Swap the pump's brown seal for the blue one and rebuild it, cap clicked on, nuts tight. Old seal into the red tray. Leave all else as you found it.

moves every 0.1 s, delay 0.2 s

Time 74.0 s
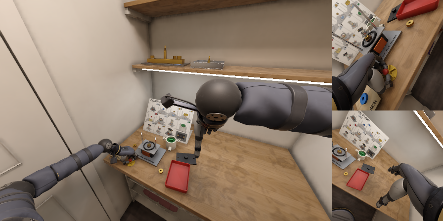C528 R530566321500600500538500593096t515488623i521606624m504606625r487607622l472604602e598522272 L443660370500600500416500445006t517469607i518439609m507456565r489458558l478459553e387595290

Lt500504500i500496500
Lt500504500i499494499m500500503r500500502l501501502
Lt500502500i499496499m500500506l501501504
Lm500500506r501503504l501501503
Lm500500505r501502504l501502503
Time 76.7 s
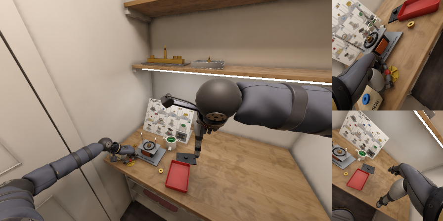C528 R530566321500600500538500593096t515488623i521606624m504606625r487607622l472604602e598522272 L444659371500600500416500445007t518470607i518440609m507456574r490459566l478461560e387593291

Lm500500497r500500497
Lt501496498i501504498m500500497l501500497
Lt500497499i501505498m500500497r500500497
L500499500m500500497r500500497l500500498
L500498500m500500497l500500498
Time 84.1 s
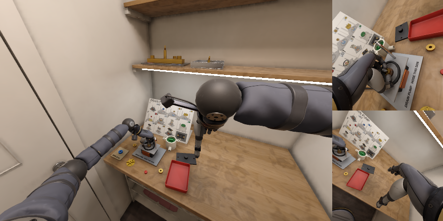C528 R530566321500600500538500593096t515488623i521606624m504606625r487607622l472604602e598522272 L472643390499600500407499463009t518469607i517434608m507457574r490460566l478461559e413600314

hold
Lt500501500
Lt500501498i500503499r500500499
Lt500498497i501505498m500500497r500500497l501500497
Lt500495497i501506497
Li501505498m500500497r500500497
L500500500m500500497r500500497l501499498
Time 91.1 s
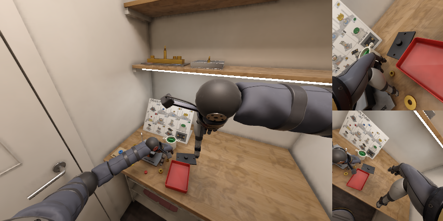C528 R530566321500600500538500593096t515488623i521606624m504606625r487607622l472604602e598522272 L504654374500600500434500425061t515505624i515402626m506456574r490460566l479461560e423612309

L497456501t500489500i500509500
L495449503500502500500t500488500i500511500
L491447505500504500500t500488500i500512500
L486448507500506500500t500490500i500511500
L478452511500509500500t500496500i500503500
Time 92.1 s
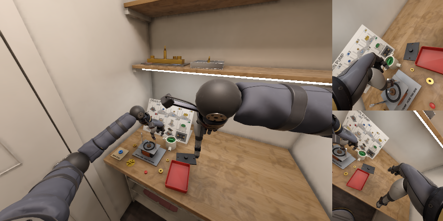C528 R530566321500600500538500593096t515488623i521606624m504606625r487607622l472604602e598523272 L485615383500600500417500445022t515479624i516429626m507456574r490459566l479461560e413593318

L475539513500511500500t500494499i500507499m500500499
L484538508500507500500t500502500i500498500m500500501r500500501l500500501
L493530504
L497518501
L499508500t500501501
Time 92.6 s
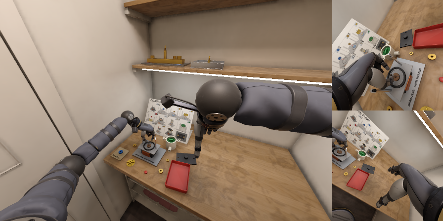C528 R530566321500600500538500593096t515488623i521606624m504606625r487607622l472604602e598523272 L473632390501600499408500460017t515476624i516431625m506457574r490460566l479461560e412597315

Li499499500
hold
hold
L500507500500501500500
L500514500
L501517499
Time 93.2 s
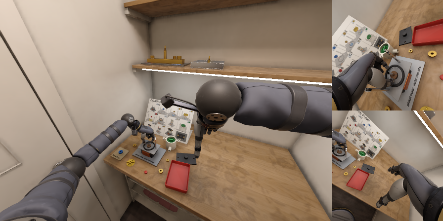C528 R530566321500600500538500593096t515488623i521606624m504606625r487607622l472604602e598523272 L472635390500600500408500460019t515477625i515430625m506456574r490460566l479461560e412598315

L501515500
L500509500
hold
hold
hold
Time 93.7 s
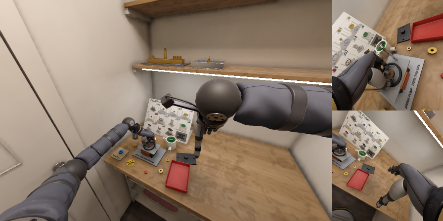C528 R530566321500600500538500593096t515488623i521606624m504606625r487607622l472604602e598523272 L473641390500600500408500460018t515476625i515430625m506456574r490460566l479461560e413600314

Lt500495500i500503501
Lt500494500
Li500505500
Lt500500499i500508499
hold
Lt500495499i500505499
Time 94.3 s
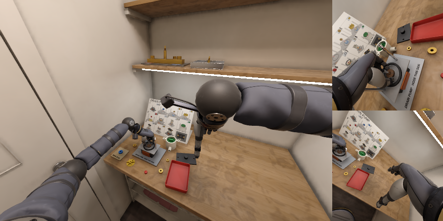C528 R530566321500600500538500593096t515488623i521606624m504606625r487607622l472604602e598523272 L473641390500600500408500460014t515474625i515432626m506457574r490460566l479461560e413600314

L500502499t501488498i501507498m500500497r500500497l500500498
Ll501500497
Lt500490498m500500497r500500497
L500501500500500501500i501508498m500500497r500500497l501499497
Lm500500497r500500497
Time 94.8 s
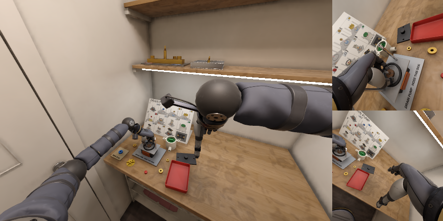C528 R530566321500600500538500593096t515488623i521606624m504606625r487607622l472604602e598523272 L473641390501600500408500460013t515473624i515433626m506456571r490460563l479461557e413600314

hold
Lt501491498m500500497r500500497l500500498
L500499500
L500497500m500500497r500499498l500500498
L500493500
L500489500
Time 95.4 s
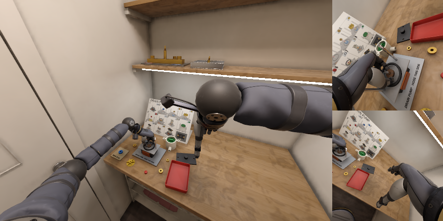C528 R530566321500600500538500593096t515488623i521606624m504606625r487607622l472604602e598523272 L473641390500600500408500460013t515473625i515433625m506456566r490460559l479460554e413600314

L500484500m500499499r499499499l500499499
L501481500
L500478500
L500474499
L502467498e495486505
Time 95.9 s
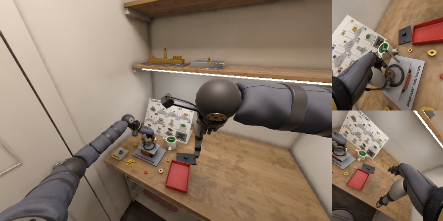C528 R530566321500600500538500593096t515488623i521606624m504606625r487607622l472604602e598523272 L473634390500600500408500460014t515473625i515433625m506455564r490458558l478459552e412597315

L506462495
L515462487
L524468478
L532484471
L536500467
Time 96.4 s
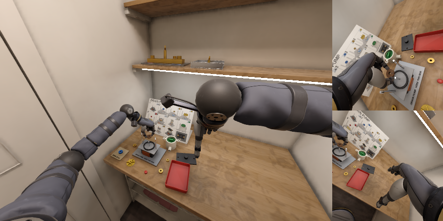C528 R530566321500600500538500593096t515488623i521606624m504606625r487607622l472604602e598522272 L477615386500600500408500460014t515473625i515433625m506455564r490458557l478459552e411591318

L537513466
L536519468
L535525469
L533528470
L532530471
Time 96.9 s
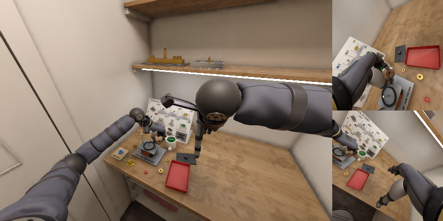C528 R530566321500600500538500593096t515488623i521606624m504606625r487607622l472604602e598522272 L496619369499600500408499460014t515473625i515433625m506455564r490458557l478459552e414597316

L531531472
L530533473
L529534474
L525533478
L520529482
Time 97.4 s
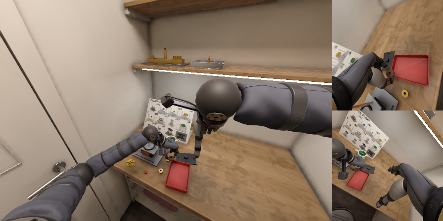C528 R530566321500600500538500593096t515488623i521606624m504606625r487607622l472604602e598522272 L512635354500600500408499460014t515473625i515433625m506455564r490458557l478459552e421608312

L512522488
L506515494
L502507498
hold
hold
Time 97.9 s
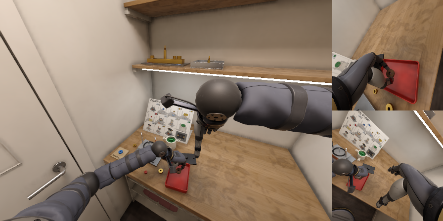C528 R530566321500600500538500593096t515488623i521606624m504606625r487607622l472604602e598522272 L520648347499600500408499460014t515473625i515433625m506455564r490458557l478459552e425613309

hold
L500505500
L499511501
L499517501
L500520500
L500518499
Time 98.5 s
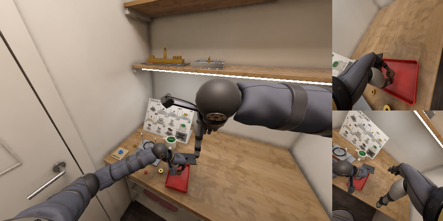C528 R530566321500600500538500593096t515488623i521606624m504606625r487607622l472604602e598522272 L520651348500600500408500460014t515473625i515433625m506455564r490458557l478459552e425614308

L500512500
L500505501
L500502500
hold
hold
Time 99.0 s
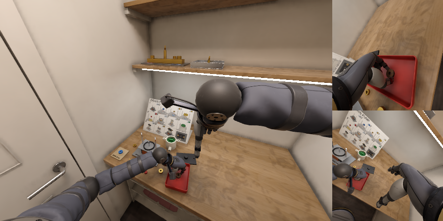C528 R530566321500600500538500593096t515488623i521606624m504606625r487607622l472604602e598522272 L520657348500600500408500460014t515473625i515433625m506455564r490458557l478459552e425616306

Lt500496499i501504499
Lt500501500i500501500
Lt500501500i500498500
Lt500502500i500497500
Lt500503500i500495500
Lt500505500i500495500m500500502r500500502l500500502
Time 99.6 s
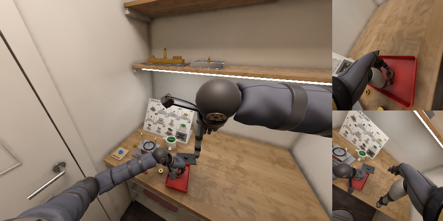C528 R530566321500600500538500593096t515488623i521606624m504606625r487607622l472604602e598522272 L520657348500600500408500460016t515475625i515432625m506455564r490458557l478459552e425616306

Li500495500m500501505r500502503
Lt500504500i500496500m500501507r500501506l501503503
Lm500500506l501502503
L500500500m500500504r500500504l501501503
L500495500t501501500m500500503l500500502
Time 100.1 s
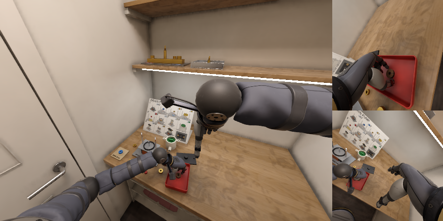C528 R530566321500600500538500593096t515488623i521606624m504606625r487607622l472604602e598522272 L520657348500600500408500460023t515480624i515427625m506456571r490460563l479461556e425616306

L500486500t501496499i501502500r500500502l500500503
L493477503500499500500t501488498i501510499m500500499r500500499l500500501
L480470509500496500500t501481496i502517496m500500497r500500497l501499498
L467470514500494500500t499503501i499498501m500500501r500500501l500500501
L458476518500492500500i499492502
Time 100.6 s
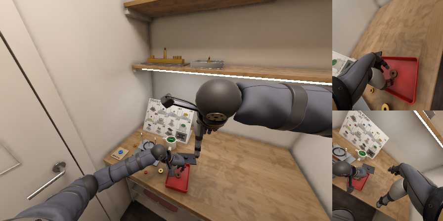C528 R530566321500600500538500593096t515488623i521606624m504606625r487607622l472604602e598522272 L516649349500600500409500458008t516469623i516436624m507456572r490460564l479461558e422613308

L453484519500490500500r500500502l500500502
L451489521500490500500
L451491521500490500500
L451493521500490500500
L451494521500490500500
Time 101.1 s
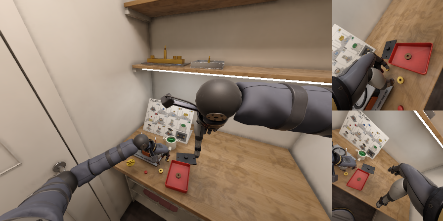C528 R530566321500600500538500593096t515488623i521606624m504606625r487607622l472604602e598522272 L492640360500600500418500443021t514478625i515428626m507456575r490460566l478461559e405603304

L450495521500490500500
L450497521500490500500
L450499521500490500500
L450500522500490501500
L450501522500490501500
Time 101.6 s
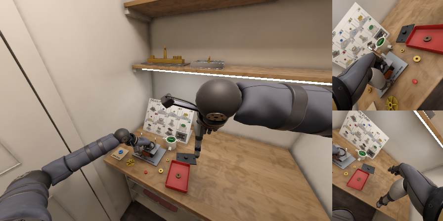C528 R530566321500600500538500593096t515488623i521606624m504606625r487607622l472604602e598522272 L465638371501600500430501429021t514479625i515428626m507456575r490460566l478461559e391593298

L450503521500490500500
L450505521500490500500
L451507521500490500500
L451510521500490500500
L455514519500490501500
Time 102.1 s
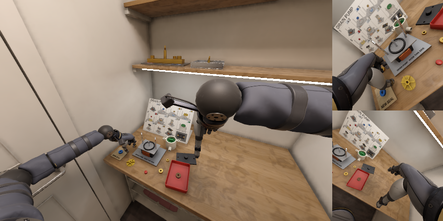C528 R530566321500600500538500593096t515488623i521606624m504606625r487607622l472604602e598522272 L439640382501600500444500417021t514479625i515428626m507456575r490460566l478461559e385585294

L461517516500492501500
L473518512500494500500
L485516506
L495511502
hold
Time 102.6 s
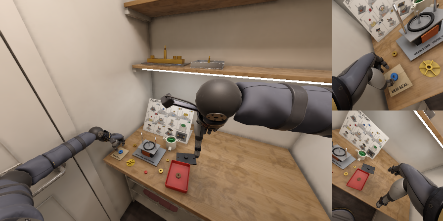C528 R530566321500600500538500593096t515488623i521606624m504606625r487607622l472604602e598522272 L421648390501600499455500411021t514479625i515428626m507456575r490460566l478461559e386588294

hold
hold
L500500500
L500501500
L500507500
L500514499
